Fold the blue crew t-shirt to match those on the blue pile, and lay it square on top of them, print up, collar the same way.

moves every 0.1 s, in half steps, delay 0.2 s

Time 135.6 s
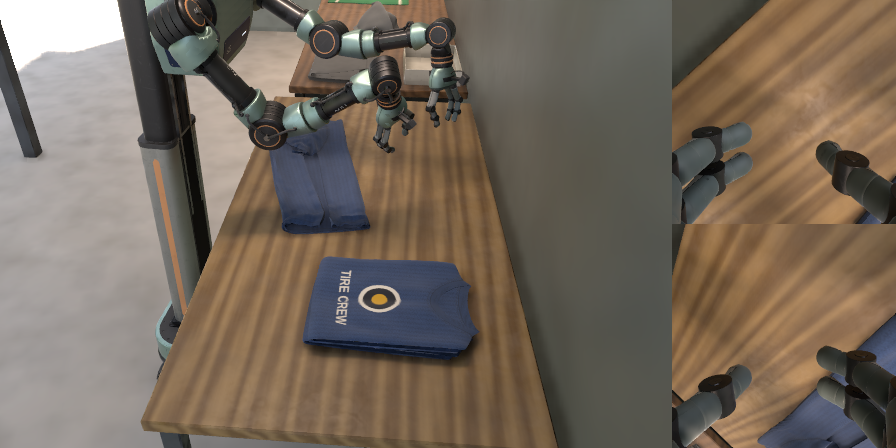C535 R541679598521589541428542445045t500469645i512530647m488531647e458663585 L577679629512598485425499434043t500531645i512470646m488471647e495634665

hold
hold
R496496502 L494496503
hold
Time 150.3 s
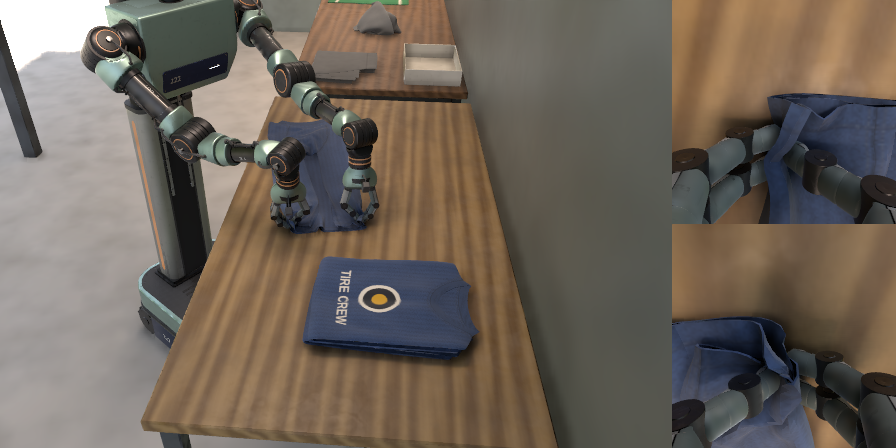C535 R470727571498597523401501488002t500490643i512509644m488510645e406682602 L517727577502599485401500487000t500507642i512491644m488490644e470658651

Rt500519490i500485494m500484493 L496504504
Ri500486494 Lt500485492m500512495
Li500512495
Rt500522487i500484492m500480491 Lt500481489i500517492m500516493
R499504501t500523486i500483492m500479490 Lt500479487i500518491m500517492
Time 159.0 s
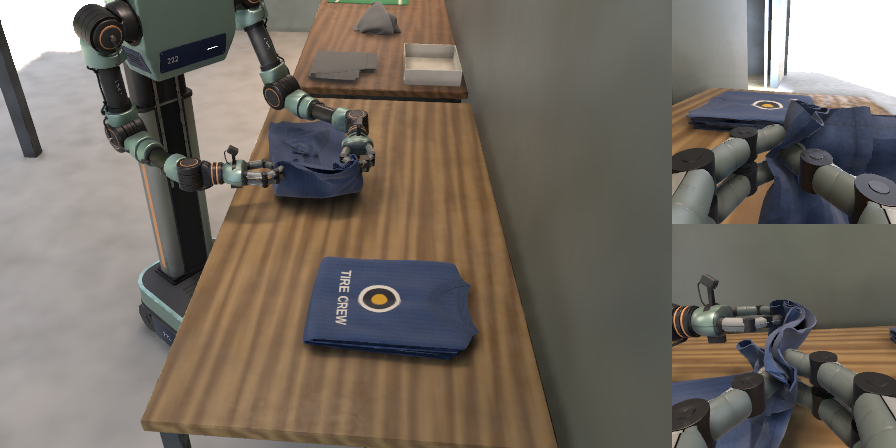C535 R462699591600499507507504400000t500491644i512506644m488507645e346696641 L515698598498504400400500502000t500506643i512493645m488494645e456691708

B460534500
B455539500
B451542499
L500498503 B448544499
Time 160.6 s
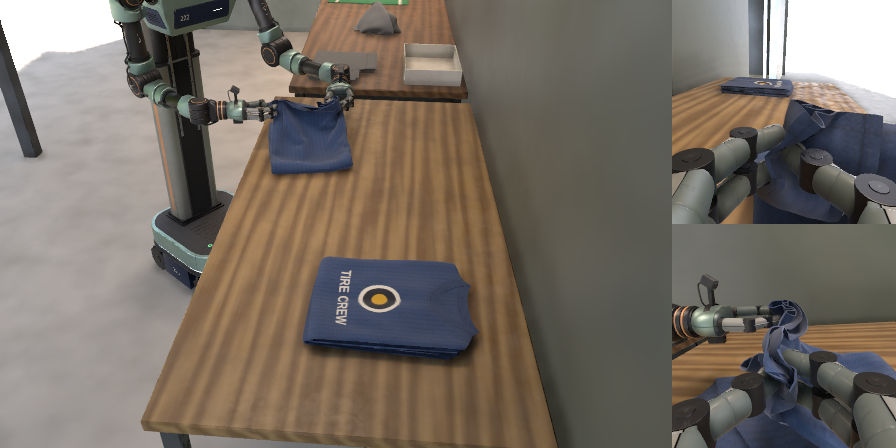C535 R450698689600499506506504400000t500491644i512506644m488507645e335696738 L503698696497504400400500503000t500506643i512493645m488494645e444691803

hold
hold
hold
hold
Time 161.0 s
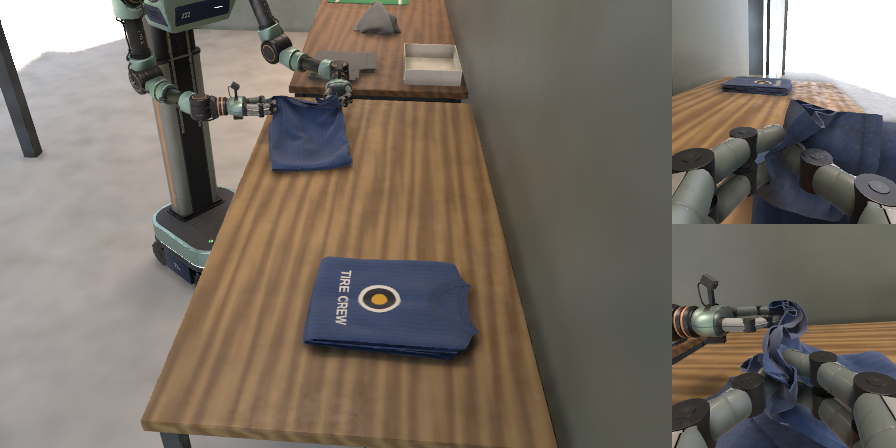C535 R450698695600499506506504400000t500491644i512506644m488507645e334696745 L503698702497504400400500503000t500506643i512493645m488494645e444691811

hold
hold
hold
hold
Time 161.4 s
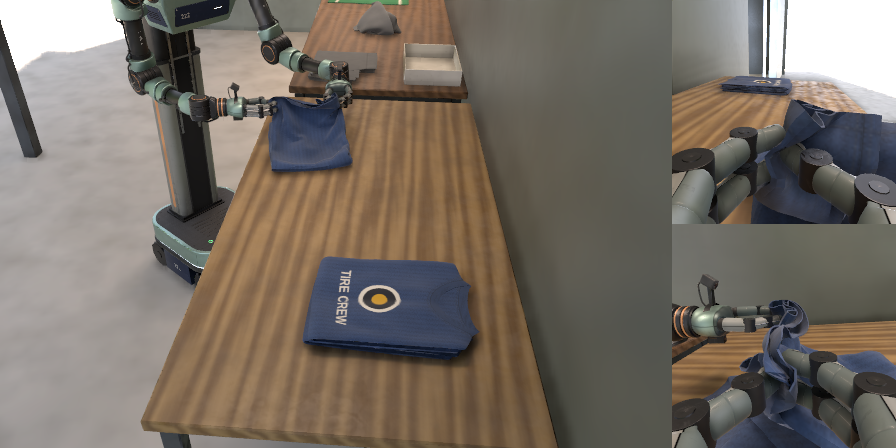C535 R450698694600499506506504400000t500491644i512506644m488507645e334696745 L503698701497504400400500503000t500506643i512493645m488494645e443691811

hold
hold
hold
hold
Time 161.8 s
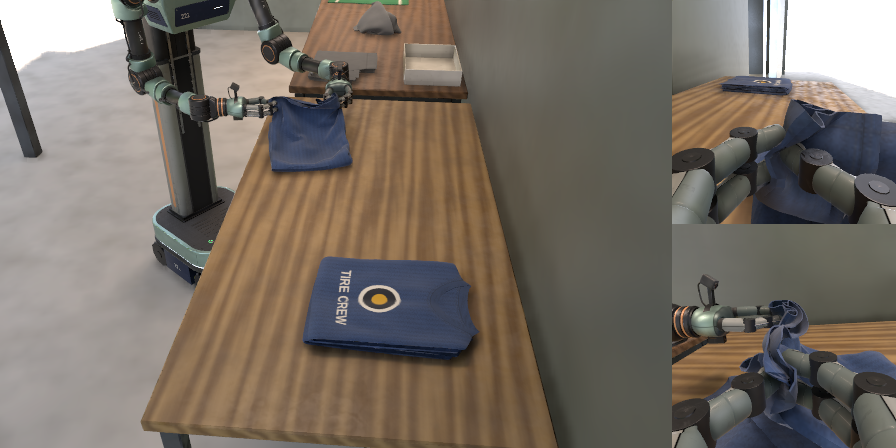C535 R450698694600499506506504400000t500491644i512506644m488507645e334696745 L503698701497504400400500503000t500506643i512493645m488494645e443691811

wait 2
R499506507489498497500 L499504507500502500500
R499512513479496496500 L499510513
R498516517473494493500 L500514514497504500500
R498514517473494493500 L500514514497506500500
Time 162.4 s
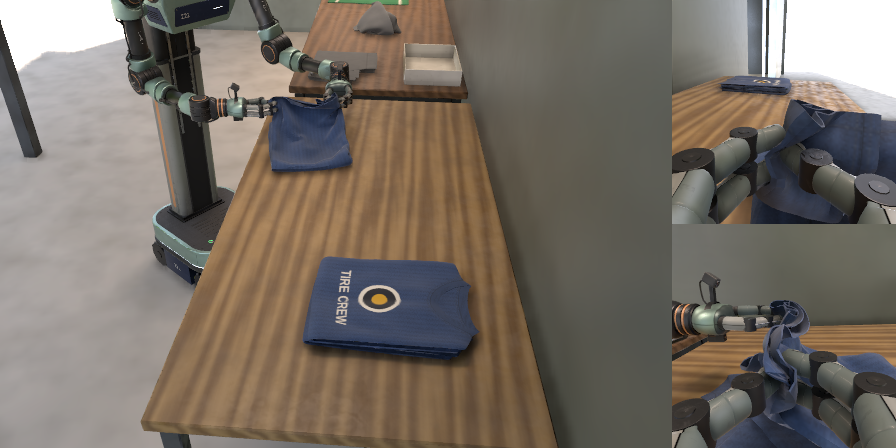C535 R450699695600499507507499400000t500491644i512506644m488507645e334695745 L503699702497504400400500503000t500506643i512493645m488494645e444691811

R497516514473496493500 L500514514
R499516516473496493500t500511495 L497514514499504501500
R498516517473494493500 L497516514499504501500
R498514517474494495500 L500514514499504499500
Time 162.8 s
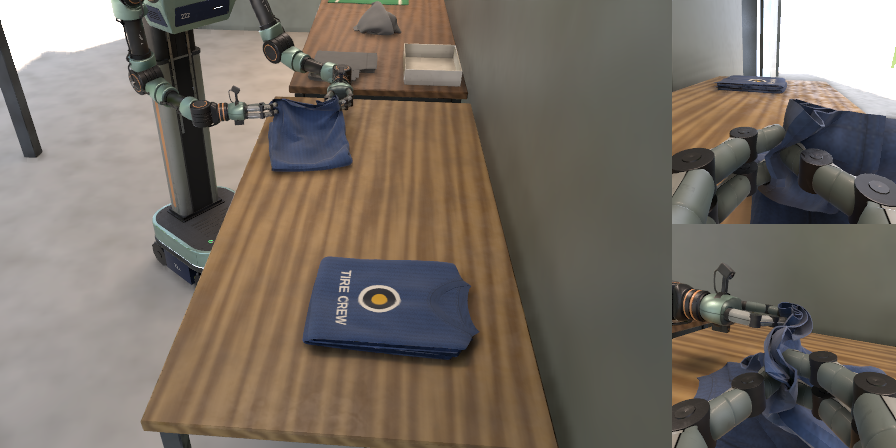C535 R450703698599496511510479403000t500491644i512506644m488507645e334695746 L503702704494503400400500506000t500506643i512493645m488494645e445691812

R496514516474494495500 L500514514499504499500
R498516517474494492500 L499514516500504500500
R498516517476494491500t500511495 L499514516
R498514517477494492500 L497514514503504500500
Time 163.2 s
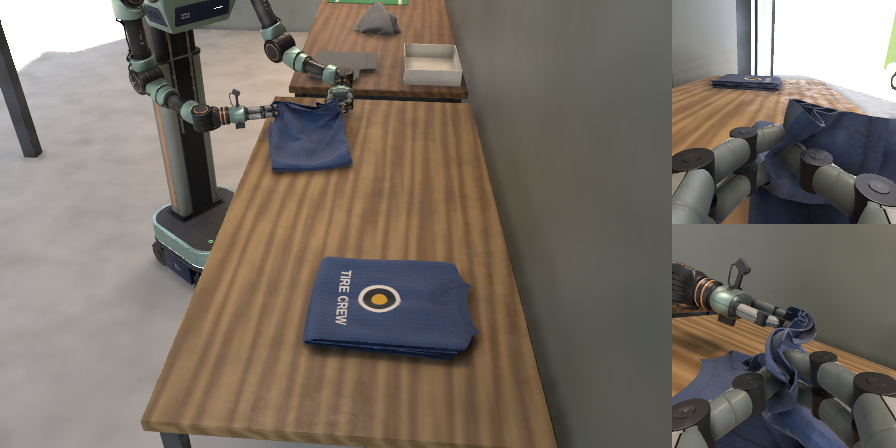C535 R449706702599494516513461409000t500491644i512506644m488507645e334695746 L503706707491502400400500509000t500506643i512493645m488494645e446690813

R498514517477494492500 L499516516
R498516517476494493500 L500514514
R498516517474494492500 L499516516500502500500
R498516517476492491500 L497514514500504500500
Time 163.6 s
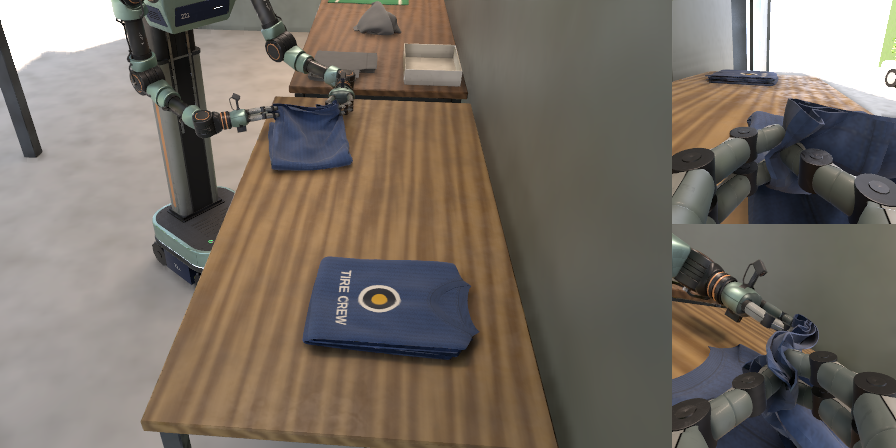C535 R449710705597491521514446417000t500491644i512506644m488507645e335696745 L503709710489503401401500511000t500506643i512493645m488494645e447690815

R498514517477492492500 L499514516501504499500
R496514516479494493500 L499512513
R497508511486496495500 L497506509500502500500
L497502506
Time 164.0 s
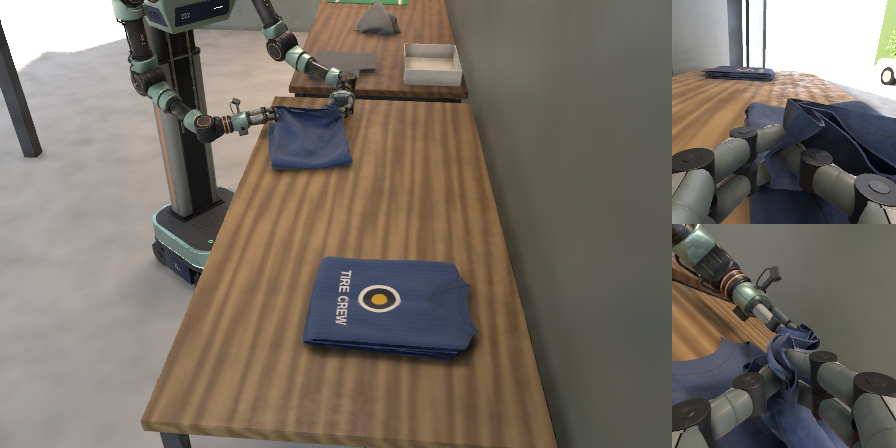C535 R449713709596490528514432428000t500491644i512506644m488507645e336696743 L503713713486503401401500514000t500506643i512493645m488494645e449690816

hold
hold
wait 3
R494500503496502499500 L502498504500502500500
R492500506490502496500 L503500508500506500500
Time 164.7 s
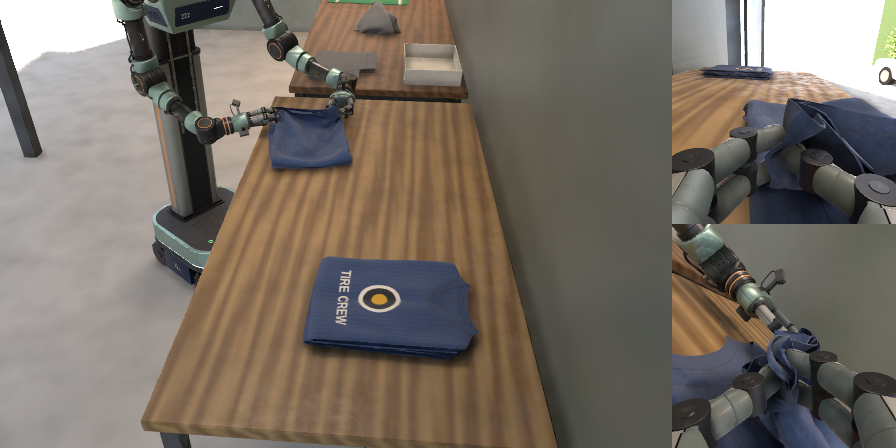C535 R449714710595490529513428431000t500491644i512506644m488507645e337696743 L503714714486503401401500514000t500506643i512493645m488494645e449689816

R490502507487502496500 L506500511500508500500
R492500506487500496500 L506500511501508499500
R493500504487500496500 L503498508501508499500
R493500504487502496500 L502498507500508500500
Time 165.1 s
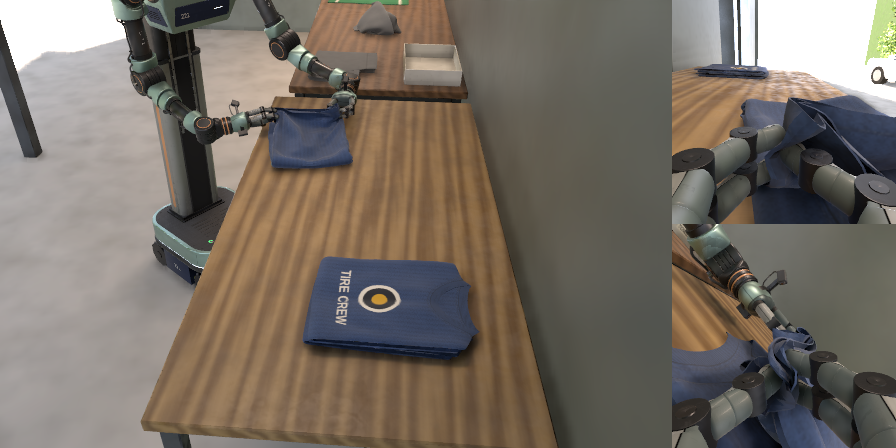C535 R448715711595490529511424436000t500491644i512506645m488507645e336696744 L504714715482503402402500518000t500506643i512493645m488494645e451688816

Rt500508497i500496499m500494498 L500498506t500494497i500506498m500505498
Rt500500499i500503501m500501500 L499498504500502500500t500502500i500499500m500498500
R497496503t500495501i500506502m500505501 L499500504t500507502i500495501m500494501
Rt500493501i500508501m500507501 L499498504t500509502i500493501m500492501
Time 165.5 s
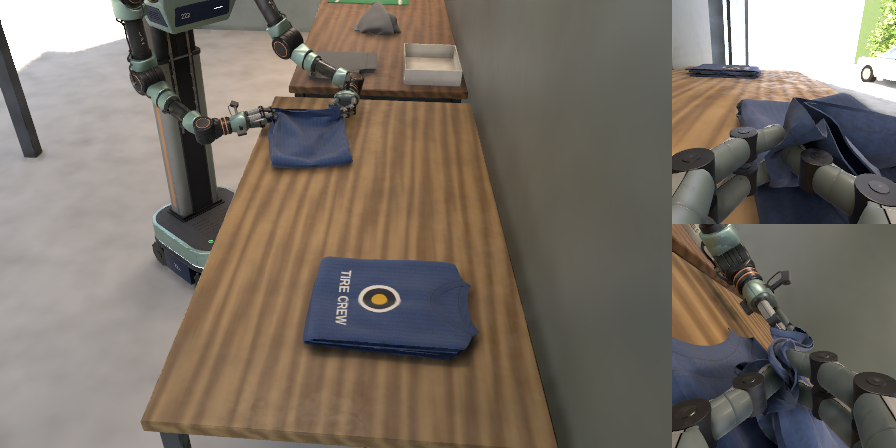C535 R447715711595490529509419441000t500491644i512506645m488508646e335696745 L505714717478503403403500522000t500506643i512493646m488494645e454687815

Rt500492501i500509501m500508501 Lt500510502i500492501m500492501
Rt500495501i500505501m500505501 Lt500505501m500495501
R497498500t500499500i500502500m500502500 Li500498500
Rt500498500i500502500m500502500 L499498501t500502500i500497500m500497500
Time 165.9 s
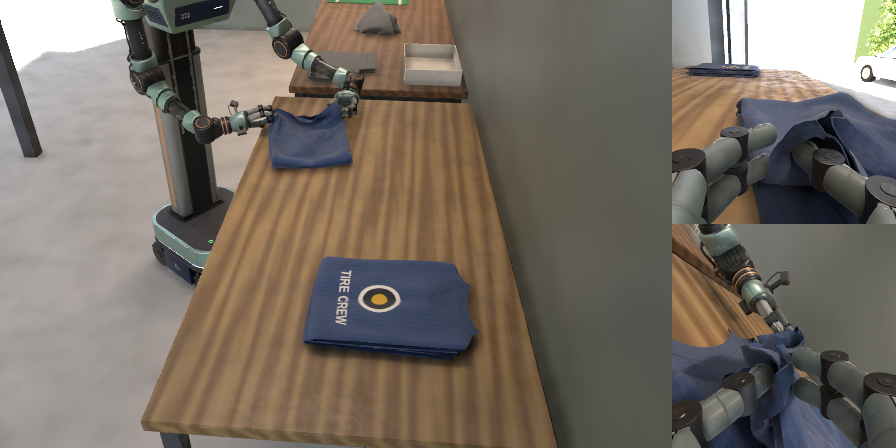C535 R447715712595490529509419441014t500484645i512515646m488515647e335696745 L505714717477504403403500523013t500516646i512486647m488486646e454687815

Lm500498500
R497498503
hold
Rt500497500i500503500m500503500 Lt500503500i500497500m500497500
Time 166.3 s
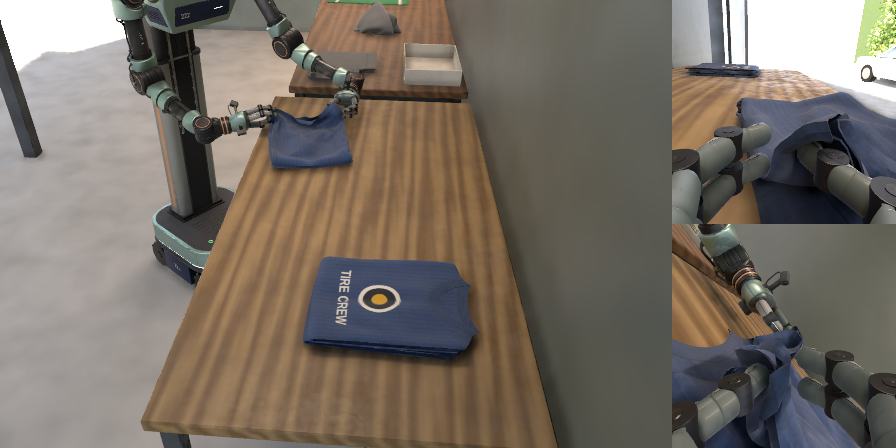C535 R447715711595490529509420441018t500481646i512517647m488517647e335696745 L505714717477504403403500523018t500518646i512483647m488483646e454687815

L497496503
Rt500498500
R497498500
Rt500498500i500503500m500503500 Lt500503500i500497500m500497500
